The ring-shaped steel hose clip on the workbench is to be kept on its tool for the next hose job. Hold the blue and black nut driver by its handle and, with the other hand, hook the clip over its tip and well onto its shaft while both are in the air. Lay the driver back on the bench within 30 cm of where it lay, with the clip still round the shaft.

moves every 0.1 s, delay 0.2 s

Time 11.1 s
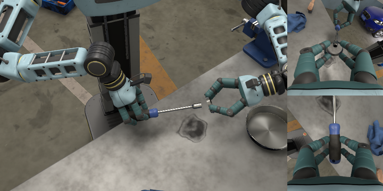C554 R498689368543589485504481402020t519481629i519517629m481521630r481479630e400656389 L549679371410543493478467592022t519519630i519481630m481481630r481518630e593653451

L468509499
L465509498
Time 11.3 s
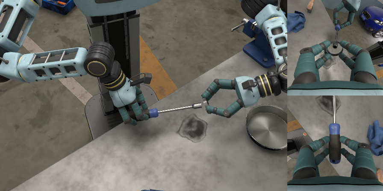C554 R498689368543589485504481402020t519481629i519517629m481521630r481479630e400656389 L547680371410543493478467592022t519519630i519481630m481481630r481518630e593654452

L465511498
L468513499
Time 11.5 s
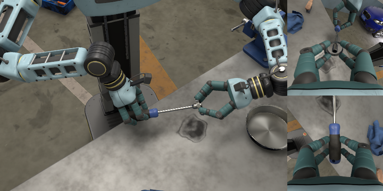C554 R498689367543589485504481402020t519481629i519517629m481521630r481479630e401656389 L542682371410543494478467592022t519519630i519481630m481481630r481518630e592655451

L475513499
L482511500
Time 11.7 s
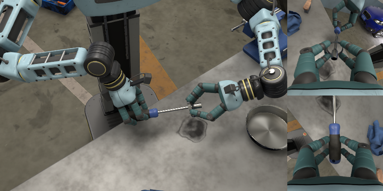C554 R498689367543589485504481402020t519481629i519517629m481521630r481479630e401656389 L536684370410543494478467592022t519519630i519481630m481481630r481518630e591657451

L489507500
hold
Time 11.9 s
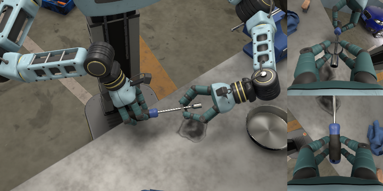C554 R498689367543589485504481402020t519481629i519517629m481521630r481479630e401656389 L532686370410543494478467592022t519519630i519481630m481481630r481518630e590658450

hold
hold
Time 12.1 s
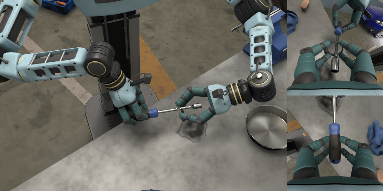C554 R498689367543589485504481402020t519481629i519517629m481521630r481479630e401656389 L530687370410543494478467592022t519519630i519481630m481481630r481518630e589659450

hold
Lt500498500i500504499m500504499r500496499
Lt500499500i500499500m500499500r500499500
Lt500502500i500498500m500498500r500502500
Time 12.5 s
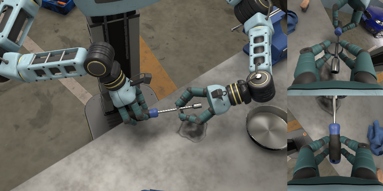C554 R498689368543589485504481402020t519481629i519517629m481521630r481479630e401656389 L530687370410543493478467592022t519519630i519481630m481481630r481518630e589659450

Lt500504500i500496500m500496500r500504500
Rm500464480 Lt500508500i500493500m500493500r500509500
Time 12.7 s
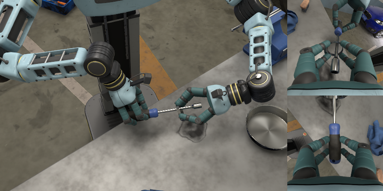C554 R498689367543589485504481402020t519481629i519517629m481521630r481479630e401656389 L530687370410543493478467592023t519520630i519481630m481481630r481519630e589659450

Lt500507500i500492500m500492500r500509500
Li500494501m500494501
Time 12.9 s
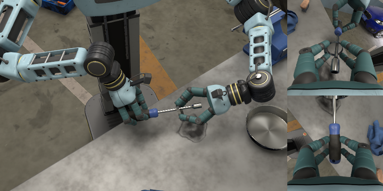C554 R498689367543589485504481402020t519481629i519517629m481521630r481479630e401656389 L530687370410543493478467592026t519521630i519479630m481479630r481520630e589659450

Lt500502501
L506498502t500512501i500488501m500488501r500512501
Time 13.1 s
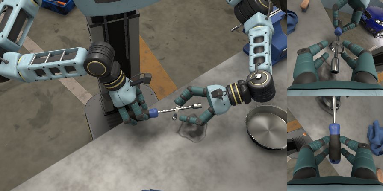C554 R498689367543589485504481402020t519481629i519517629m481521630r481479630e401656389 L530687370410543493478467592036t519526630i519474630m481474630r481526631e589659450

L519495503t500515500i500486500m500486500r500514500
L536492505t500512500r500512500
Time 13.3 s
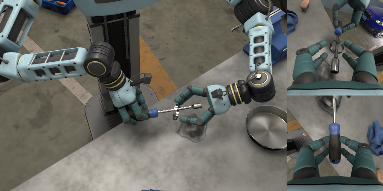C554 R498689367543589485504481402020t519481629i519517629m481521630r481479630e401656389 L530687370410543493478467592041t519528631i519471631m481471631r481529631e589659450

L552489507r500507500
R503500499501500500500 L560485512i500497500m500497500
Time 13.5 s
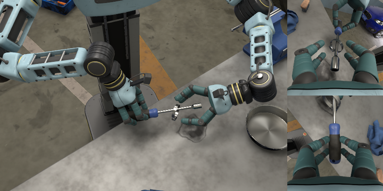C554 R498689367543589485504481402020t519481629i519517629m481521630r481479630e401656389 L532687370410543493478467592057t519537631i519464631m481464632r481536631e589659450

R508503496504500503500 L562481518
R517507491508501506500e532506491 L555478522m500499500
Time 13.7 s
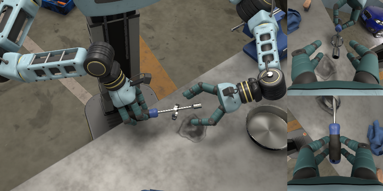C554 R498689367543589485504481402020t519481629i519517629m481521630r481479630e401656389 L539685371410543493478467592067t519542631i519459631m481459631r481541631e591657451

R525511486513502510500 L545480522
R531515482516503512500 L531485518
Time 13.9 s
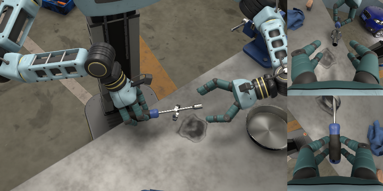C554 R499689367542590486504483402020t519481629i519517629m481521630r481479630e402656388 L550683373410543493477467592069t519543631i519458631m481458631r481543631e593655453

R532519481517503513500 L517491511
R525524483515503512500
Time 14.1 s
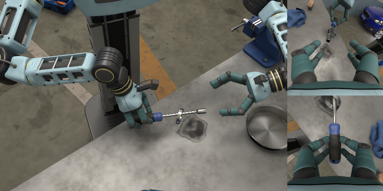C554 R502691365538592492504489401020t519481629i519517629m481521630r481479630e409657386 L558679376410543493477467592069t519543631i519457631m481457631r481543631e596653456

R512529488511502509500
R499530494506501505500
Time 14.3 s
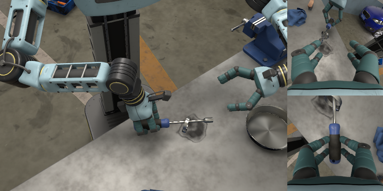C554 R509695361529596503502503400020t519481629i519517629m481521630r481479630e424657383 L563677379410543493477467592069t519543631i519457631m481457631r481543631e597652458

R490528497503501502500
R488524499
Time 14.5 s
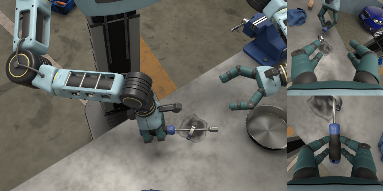C554 R511699359524597508501508400020t519481629i519517629m481521630r481479630e427656383 L563677379410543493478467592069t519543631i519457631m481457631r481543631e597652458

R489518500
R493512501
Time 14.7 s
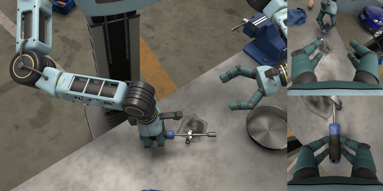C554 R510704359522597511501511401020t519481629i519517629m481521630r481479630e427658383 L563677379410543493478467592069t519543631i519457631m481457631r481543631e597652458

hold
hold
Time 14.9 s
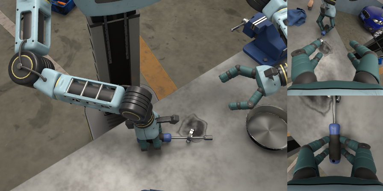C554 R508708358522597511500511401020t519481629i519517629m481521630r481479630e426659384 L563677379410543493478467592069t519543631i519457631m481457631r481543631e597652458

hold
hold
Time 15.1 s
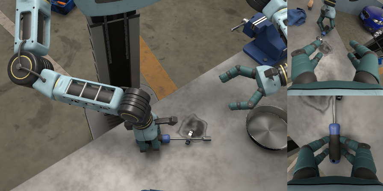C554 R508709359522597511500511401020t519481629i519517629m481521630r481479630e425659384 L563677379410543493478467592069t519543631i519457631m481457631r481543631e597652458

Rt500518493r501535480
hold
R498500500 L498499500
hold
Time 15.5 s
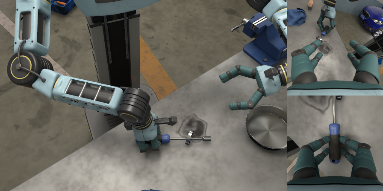C554 R507709359523597511500511401020t519481629i519517629m481521630r481479630e425659384 L563677379410543493478467592069t519543631i519457631m481457631r481543631e597652458

hold
R498500500 L498499501
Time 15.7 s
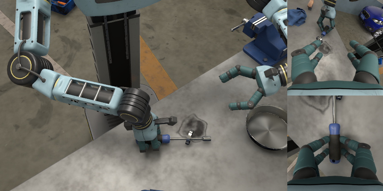C554 R507709358523597511500511401020t519481629i519517629m481521630r481479630e425659384 L563677379410543493478467592069t519543631i519457631m481457631r481543631e597652458

hold
hold
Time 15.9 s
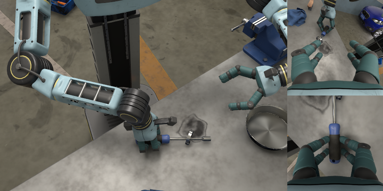C554 R507709358523597511500511401020t519481629i519517629m481521630r481479630e425659384 L563677379410543493478467592069t519543631i519457631m481457631r481543631e597652458

R499499501500500501500
Rt500509497i500485494m500480492r500520492
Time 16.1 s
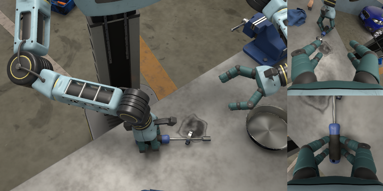C554 R507709358523597511500511401020t519481629i519517629m481521630r481479630e425659384 L562677379410543493478467592069t519543631i519457631m481457631r481543631e597652458

Rt500499500i500499500m500501500r500501500
Rt500498500i500502500m500502500r500498500
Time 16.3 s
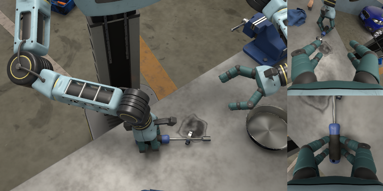C554 R507709358523597511500511401020t519481629i519517629m481521630r481479630e425659384 L562677379410543493478467592069t519543631i519457631m481457631r481543631e597652458

Rt500496500i500504500m500504500r500496500
Rt500494500i500508500m500505500r500494500
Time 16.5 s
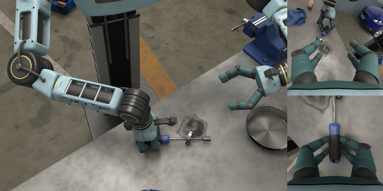C554 R507709358522597511500511401023t519480629i519519629m481523630r481477630e425659384 L562677379410543493478467592069t519543631i519457631m481457631r481543631e597652458

Rt500492501i500509501m500506500r500493500
Rm500504501r500496501
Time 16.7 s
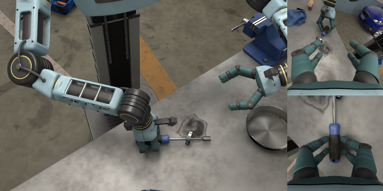C554 R507709358522597511500511401028t519477629i519521629m481525630r481475630e425659384 L562677379410543493478467592069t519543631i519457631m481457631r481543631e597652458

hold
Rt500496501i500505501m500504501r500496501
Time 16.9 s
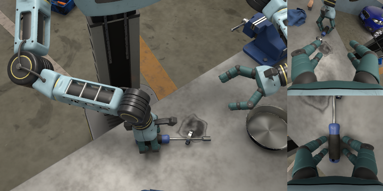C554 R507709358522597511500511401038t519472630i519526630m481528630r481471630e425659384 L562677379410543493478467592069t519543631i519457631m481457631r481543631e597652458

R499499500i500505501r500497500
R499494500t500489501i500512501m500513500r500489500
R499487500m500515500
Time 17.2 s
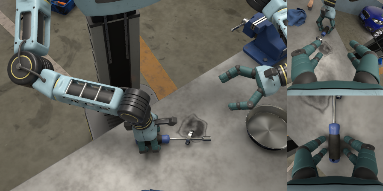C554 R507709358522597511500511401043t519470630i519529630m481530631r481470631e425659384 L562677379410543493478467592069t519543631i519457631m481457631r481543631e597652458

R498474502m500510500
R496461504m500503500
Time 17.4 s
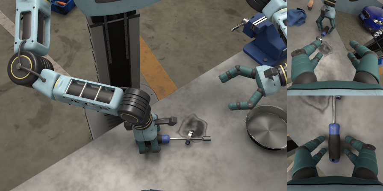C554 R507709358522597511500511401052t519466631i519534631m481533631r481466631e425659384 L562677379410543493478467592069t519543631i519457631m481457631r481543631e597652458

R493452507m500499500
R490449511
